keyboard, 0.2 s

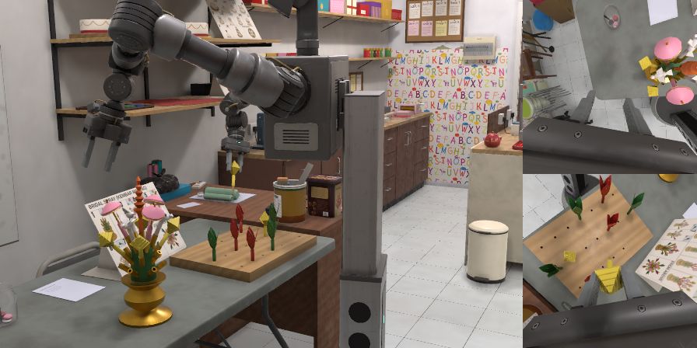R -117 451 2450, -6 90 -42, -85 -27 -46, 37. L -429 271 1568, -32 94 -8, 76 31 57, 51. Base. Camera 769, 0 19 98, 100 2 0

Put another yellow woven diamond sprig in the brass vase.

R> x36 B 0 0 0.1
